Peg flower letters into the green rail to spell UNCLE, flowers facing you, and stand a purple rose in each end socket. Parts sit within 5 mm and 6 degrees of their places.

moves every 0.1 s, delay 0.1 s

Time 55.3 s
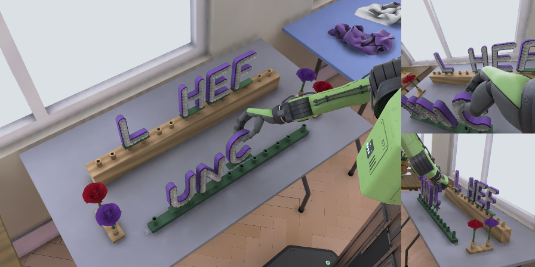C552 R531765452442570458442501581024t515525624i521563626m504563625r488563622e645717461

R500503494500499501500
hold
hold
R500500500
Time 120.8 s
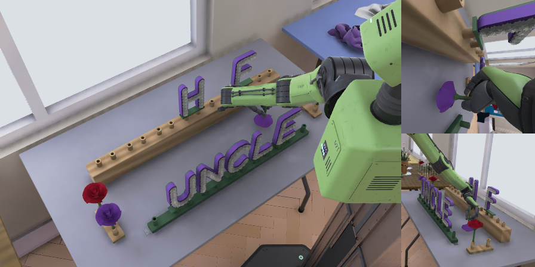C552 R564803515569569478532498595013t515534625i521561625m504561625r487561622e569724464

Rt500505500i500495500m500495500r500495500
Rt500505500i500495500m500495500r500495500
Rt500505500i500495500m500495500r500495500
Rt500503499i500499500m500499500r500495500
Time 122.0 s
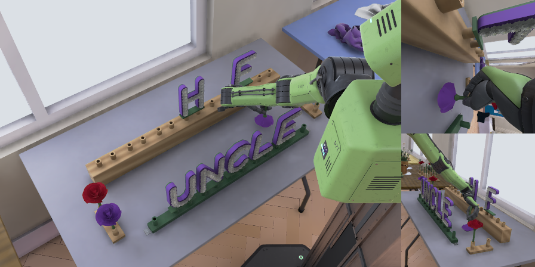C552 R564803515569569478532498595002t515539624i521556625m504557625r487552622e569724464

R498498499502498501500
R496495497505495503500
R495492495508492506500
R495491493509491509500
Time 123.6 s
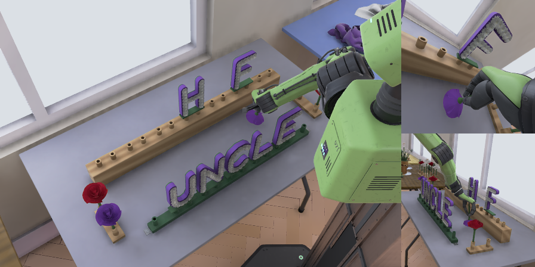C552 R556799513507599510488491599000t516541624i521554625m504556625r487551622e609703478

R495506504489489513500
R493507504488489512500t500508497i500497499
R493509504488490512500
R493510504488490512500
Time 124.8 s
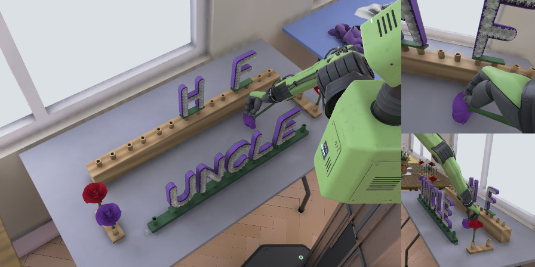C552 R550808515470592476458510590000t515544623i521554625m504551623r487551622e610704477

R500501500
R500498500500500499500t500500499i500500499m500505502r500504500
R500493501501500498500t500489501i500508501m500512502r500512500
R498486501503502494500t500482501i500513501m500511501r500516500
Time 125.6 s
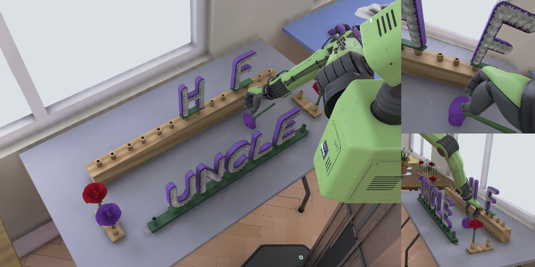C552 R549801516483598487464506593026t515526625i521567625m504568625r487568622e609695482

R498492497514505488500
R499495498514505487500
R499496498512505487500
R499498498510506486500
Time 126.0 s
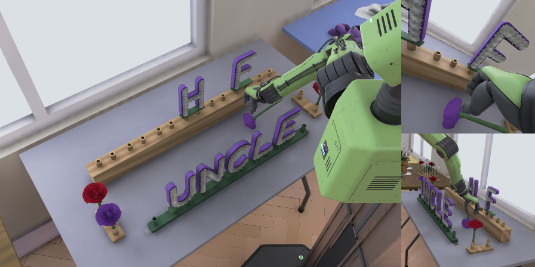C552 R549798516500600506471494595028t515525625i521568625m504568625r487569622e608697482

R498498499509506485500
R498500499507506483500
R498500499505507483500
R499501499503507483500
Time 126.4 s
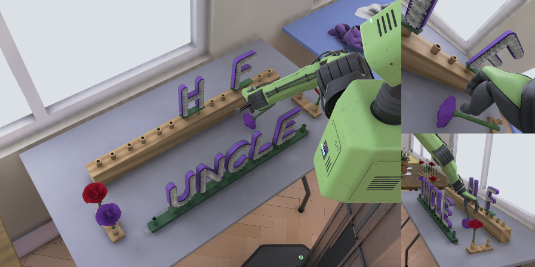C552 R549797515526595516478490597028t515525625i521568625m504568625r487569622e602711475

R499501500501507483500
R499503501499507483500
R500503501497507483500
R501504501495507483500
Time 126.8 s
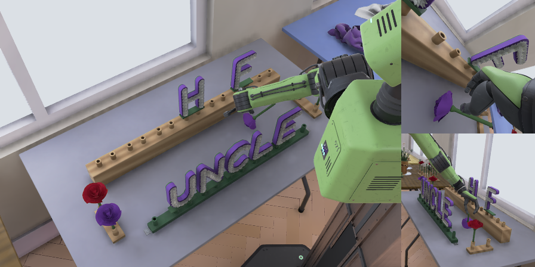C552 R550798515547588512485495599028t515525625i521568625m504568625r487569622e595718471

R502505501494507484500
R504507501492506485500
R506509501492506487500
R506507501494504491500
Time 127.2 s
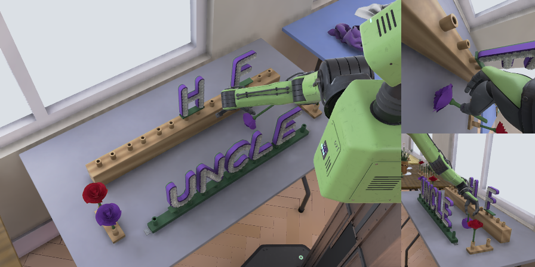C552 R552801515567574496496509600028t515525625i521568625m504568625r487569622e579724466

R505505500497502496500
hold
hold
hold
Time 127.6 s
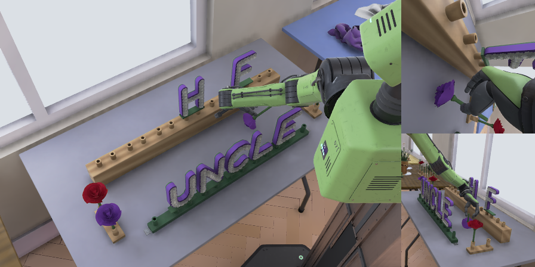C552 R553802515570571493498512599028t515525625i521568625m504568625r487569622e576724465

R500500500
hold
R502502499500502499500
R504503498499503499500
R505504497499504498500
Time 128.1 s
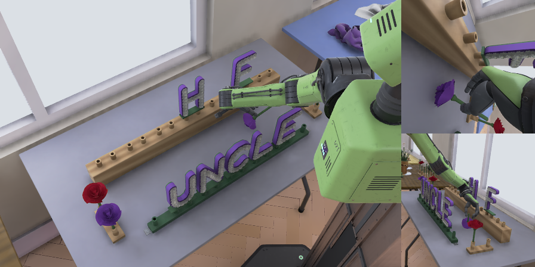C552 R554803514570571492500512599028t515525625i521568625m504568625r487569622e576725465

R505505498499503498500
R505505499499503499500
R506506499
R506506499500501500500
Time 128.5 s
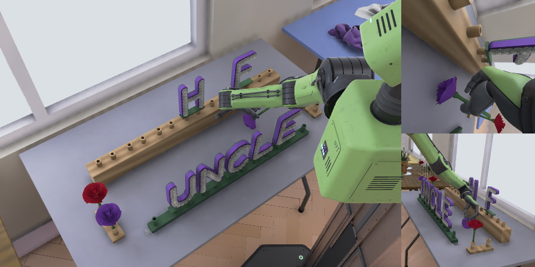C552 R556805514571569488505513599028t515525625i521568625m504568625r487569622e574725464

R506505498500501500500
R504503499
hold
hold
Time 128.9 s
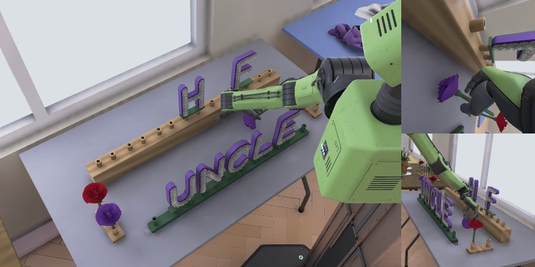C552 R558806513571569487506513599028t515525625i521568625m504568625r487569622e574726463

hold
Rt500507500i500495500m500495500r500495500
hold
R499499499i500495500m500495500r500495500
Rt500506500i500495500m500494500r500495500
Rt500505500i500495500m500495500r500495500
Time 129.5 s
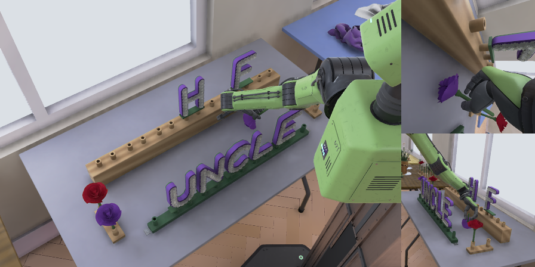C552 R557806513571569487505513599016t515532625i521563625m504563626r487564622e574726463

R501500500t500505500i500495500m500494500r500495500
Rt500506500i500495500m500494500r500494500
Rt500506500i500495500m500494500r500495500
Rt500503499i500499500m500498499r500493500
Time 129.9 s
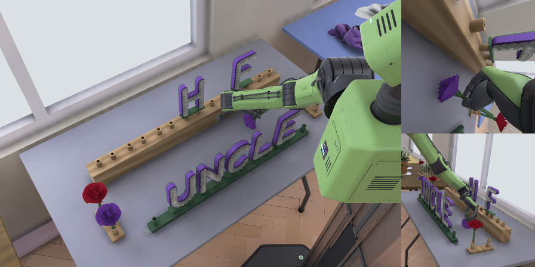C552 R558806513571569487505513599006t515536625i521558626m504557626r487557622e574726463

Rt501507497i500497498m500498498
Rt501508496
Rt501510497i500495498m500497499r500497500
Rt500504499i500497500r500499500
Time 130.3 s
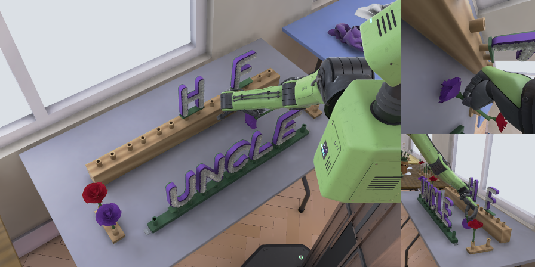C552 R558806513571569487505513599000t516541623i521555624m504555625r487552622e574726463

hold
Rt499500502i500497501m500497501
Ri500496500
Rt500501499i500498499m500499499
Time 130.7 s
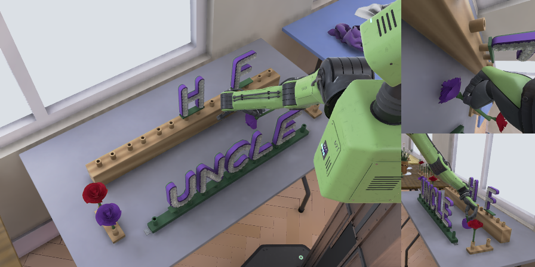C552 R558806513571569487505513599000t515543624i521554625m504553625r487551622e574726463

Rt501506498i499495499m500497499
Rt501507498i499495499
hold
Rt500505498i500496498
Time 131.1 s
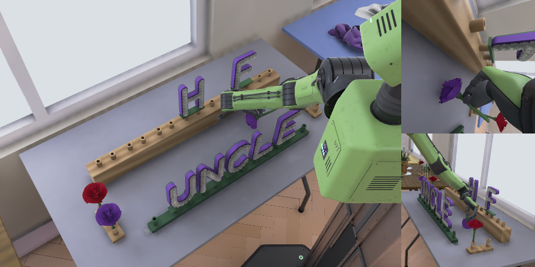C552 R558806513571569487505513599000t515543624i521553626m504550625r487551622e574726463

Rt500504499m501499500
hold
Rt501506498m500499499
Rt501506498i500496499
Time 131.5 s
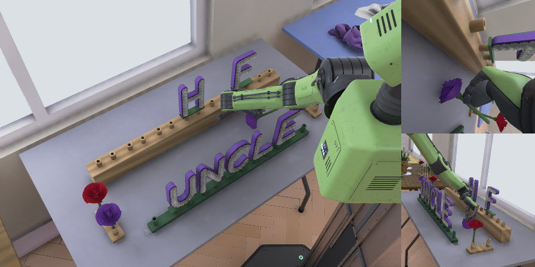C552 R558806513571569487505513599000t515542625i521552626m504550626r487551622e574726463

Rt501504498i500497499m500501499r500502500
Rt500495500i500504500m500507500r500508500
Rt500486500i500512500m500510500r500511500
Rt500484500i500512499m500515500r500514500
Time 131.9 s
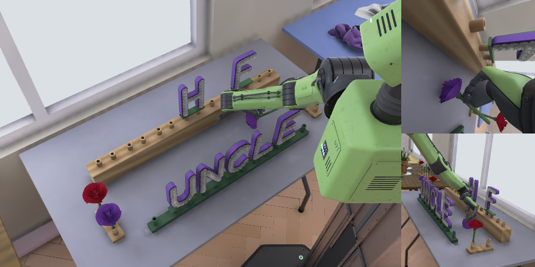C552 R558806513571569487505513599000t515542624i521553626m504552625r487553622e574726463

Ri500511499
Ri500506500r500507500
hold
hold
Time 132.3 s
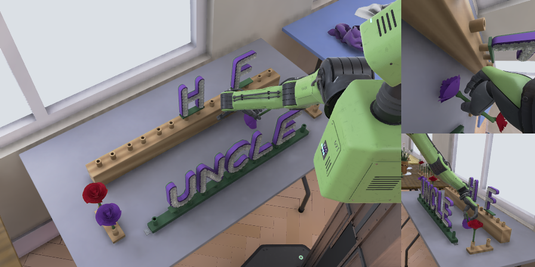C552 R558806513571569487505513599024t515527624i521566625m504566625r487567622e574726463

hold
hold
R501499499501501501500t500503500i500496500m500497500r500496500
R502499499503502502500t500504499i499497499m500500501
R503499499504502503500t500503501i500497500m500498501
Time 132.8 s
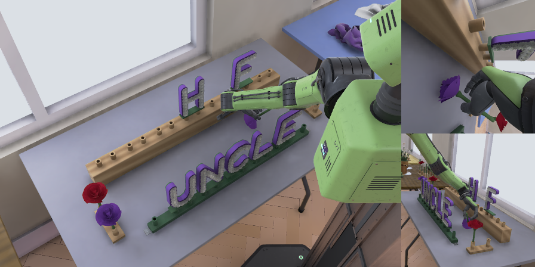C552 R558806513570570487506512599023t515528624i521566626m504566625r487566622e574726463

R502499499504502503500t500502500i500498500m500500499
R502499498504502503500t500504499i500497499m500499499
R502499498504502503500t500500499i500499500m500499500
Rt500499500
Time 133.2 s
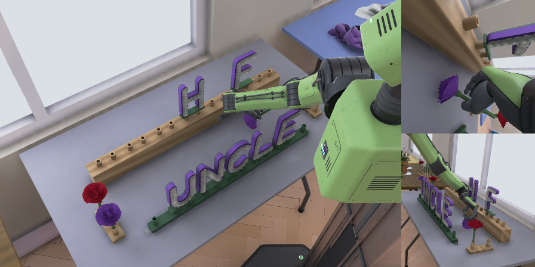C552 R559806513567573490509506599017t515532624i521562625m504565625r487564622e577726463

hold
Rt500499501
hold
Rt500503500i500496500m500496500r500495500
Rt500505500i500495500m500495500r500494500
Rt500505500i500495500m500495500
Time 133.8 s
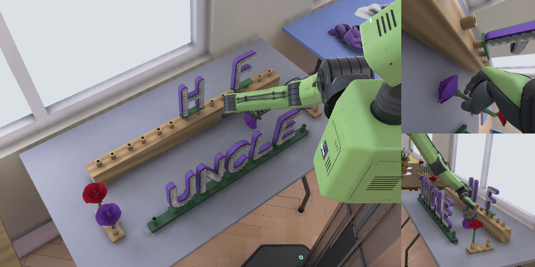C552 R559806512566574490509505599014t515532624i521561625m504561625r487561622e579726463

Rt500504500i500497500m500496500
Rt500503499i500497499m500498499
Rt500501500i500499500m500499500
Rt500503499i500497499m500499499r500494500
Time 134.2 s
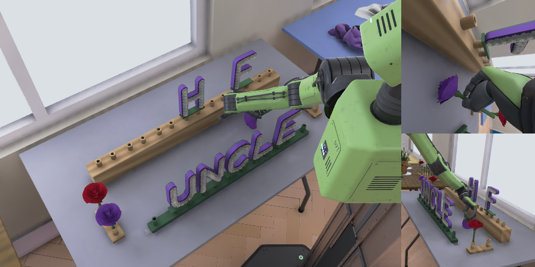C552 R559806512566574490509505599007t515536624i521557625m504558625r487558622e579726463

Rt501508498i499495499m500498499
hold
Rr500504500
Rm500499500
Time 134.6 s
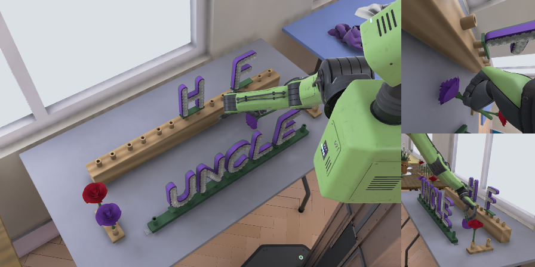C552 R559806512566574490509505599000t516542623i520554625m504556624r487553622e579726463

Rt500501500i500500499
Rt500499500
R501499500t500498501i501501501m500501501
R503499499501500500500t499497501i500501501
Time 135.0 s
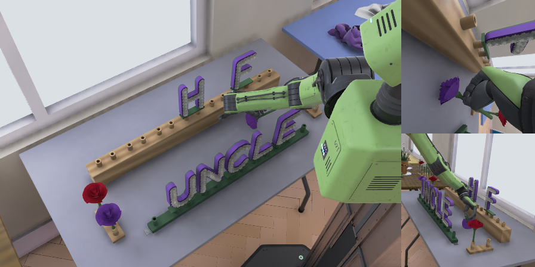C552 R559806512566574490509505599000t516541623i520554624m504556624r487558622e579726463

R506499499502500500500t499495502i500503501m500502501
R509499498502499501500i500502500
R512499498503499501500
R513500498503499501500t500499500
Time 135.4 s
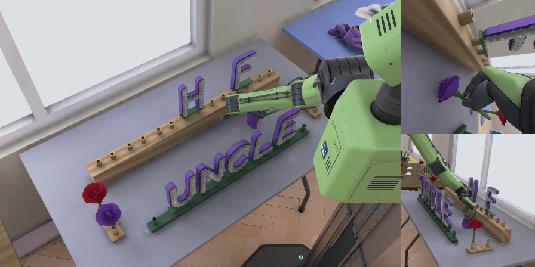C552 R562806512566575493508502600006t515537625i521557625m504557625r487558622e582725464

R513500498503499502500
R513501498503499502500
R513502499502499502500
R512503499502499502500
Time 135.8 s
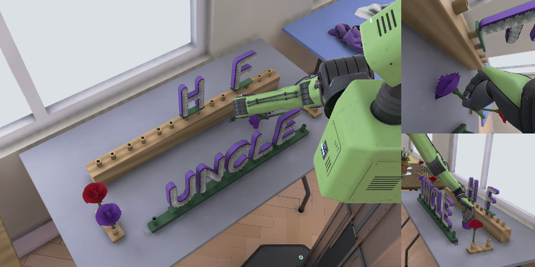C552 R568806511564577497507498600006t515536625i521557625m504558625r487558622e590724464

R512504499502499503500
R512505498501499503500
R511505498501499503500
R509505499
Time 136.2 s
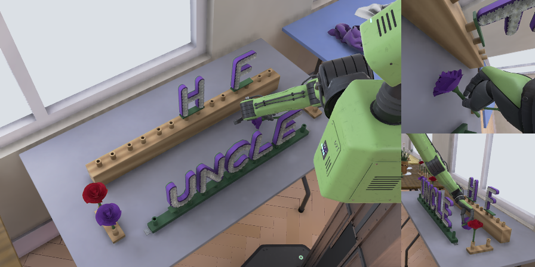C552 R572808511561579500505496600006t515536625i521557625m504558625r487558622e595723464

R508504499501500502500
hold
hold
hold
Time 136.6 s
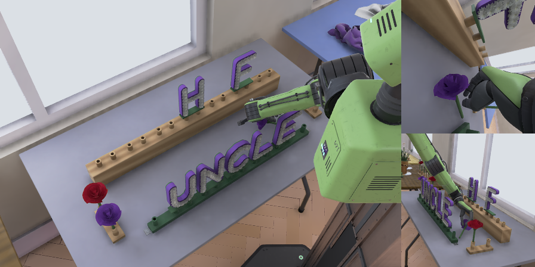C552 R574809511559580500505496600006t515536625i521557625m504558625r487558622e597723464

hold
hold
Rt500494500i500506500m500506500r500506500
Rt500486500i500514500m500514500r501513499
Rt500478500i500522500m500521500r501518500
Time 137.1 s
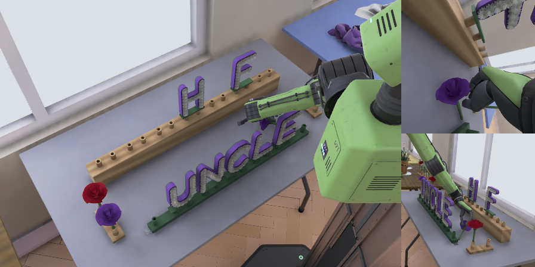C552 R574809511559580500505496600012t515534625i521560625m504560625r487561622e597723464

Rt500474500i500526500m500524500r501521500
Rt500473500i500527500m500525500r500525501
R499501500t500475499i500522500m500525499r500524501
R499501500499500500500m500517500r499520499
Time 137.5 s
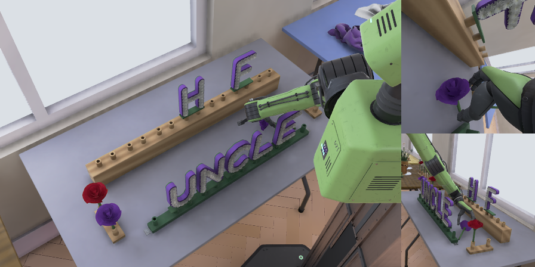C552 R574809511559580500506496600073t515503625i521592626m504590626r488589623e597723464

Ri500506500
Ri500504500m500503500r500505499
hold
R499500499
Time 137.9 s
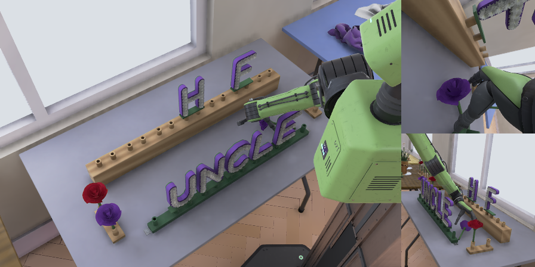C552 R574810511560580500505496600096t515491624i521603625m504603625r487604622e597723464

hold
R499501500500500499500
hold
R499501500
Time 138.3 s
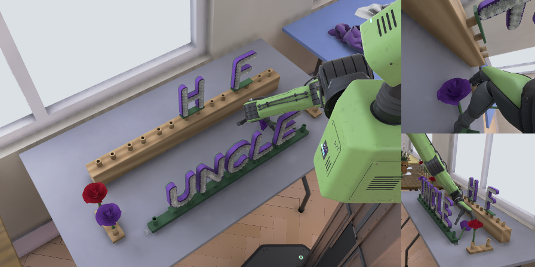C552 R574810511560580499506497600096t515491624i521602626m504603625r488604622e596723464

R499501500500500500500
R499501500
R499501500499500499500
R498501500
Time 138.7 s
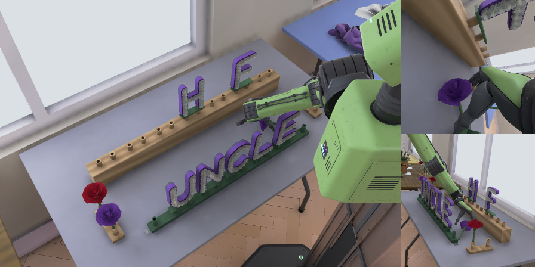C552 R573810511560580499506497600096t515491624i521602626m504603625r488604622e596723464

hold
R499501500
R499501499499501500500
R498501499499501499500
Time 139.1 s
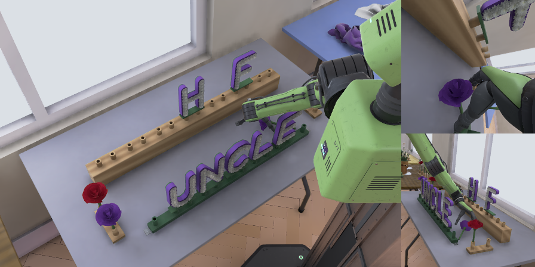C552 R573811511561579498506498600096t515491624i521602626m504603625r488604622e595724463

R497502500
R498502501499500499500
R498502500499500499500
R497503500498501499500
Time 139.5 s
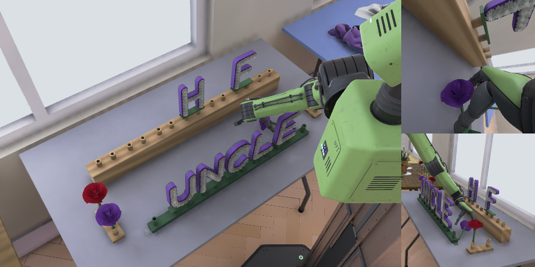C552 R572811511562579497506499600096t515491624i521602626m504603625r488604622e592725463

R495504500498501499500
R494505501497501498500
R493506501496501497500
R492507501496501497500
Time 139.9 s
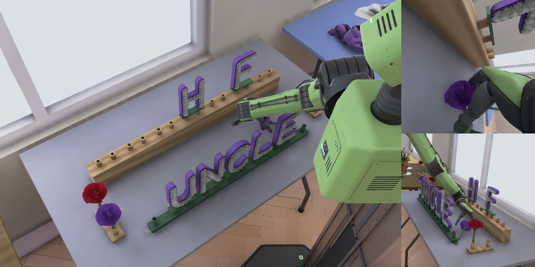C552 R570813511564577493508503600096t515491624i521602626m504603625r488604622e588726462

R492507501495501498500
R492507501495501498500
R494506500496501498500
R496503500497500499500
